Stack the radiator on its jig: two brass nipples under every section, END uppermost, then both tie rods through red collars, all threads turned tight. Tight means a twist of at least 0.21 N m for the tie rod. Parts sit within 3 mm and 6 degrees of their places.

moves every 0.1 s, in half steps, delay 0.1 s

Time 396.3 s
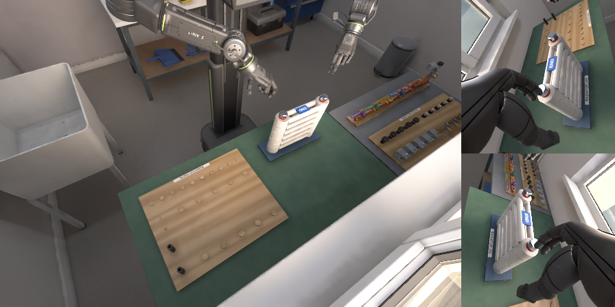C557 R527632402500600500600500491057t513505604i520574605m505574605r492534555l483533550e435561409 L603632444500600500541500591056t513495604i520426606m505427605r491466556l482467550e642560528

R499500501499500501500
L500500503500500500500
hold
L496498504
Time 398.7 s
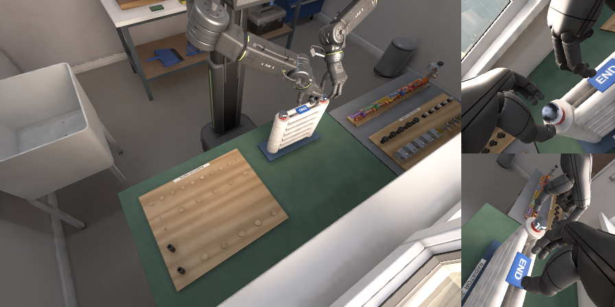C557 R573648408499600501594500535034t513516604i520563605m505563605r492534556l482533550e484573399 L596647421500600500457500590038t513486604i520435606m505435605r492466556l482467550e634577497

R499524501 L497528503
L499514501
hold
hold
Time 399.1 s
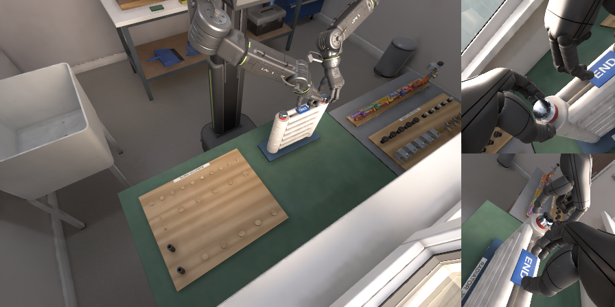C557 R574652408500600500594500535034t513516604i520563605m505563605r492534556l482533550e486576400 L596651421500600500457500590038t513486604i520435606m505435605r492466556l482467550e633581497

hold
Rt500502500i500498500m500498500
R497500503500498500500t500504500i500496500m500496500
R497510503i500496500m500496500
R497520503500500500500t500504500i500496500m500496500
R499526501t500503500i500496500m500496500
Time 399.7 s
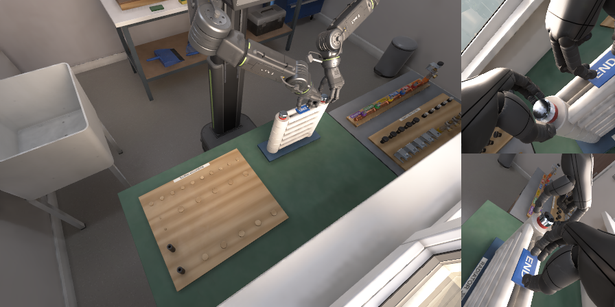C557 R574653408500600500594500535027t513519604i520559605m505559605r492534556l482533550e486577400 L596651421500600500457500590038t513486604i520435606m505435605r492466556l482467550e633581497

R499524501t500503500i500496500m500496500e510514504
R497526503t499504500i500496500m500496500
R497530503i500496500m500496500
Ri500495500m500496500
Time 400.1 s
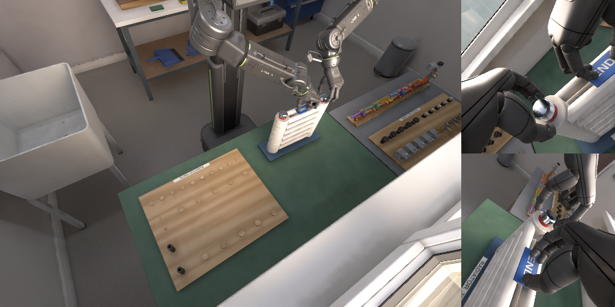C557 R574655408500600500594500535023t513520604i520555605m505554605r492534556l482533550e487578400 L596651421500600500457500590038t513486604i520435606m505435605r492466556l482467550e633581497

Rt500505500m500496500
Ri500495500m500496500
R494532500i500495500m500496500
Rt500502500i500495500m500496500
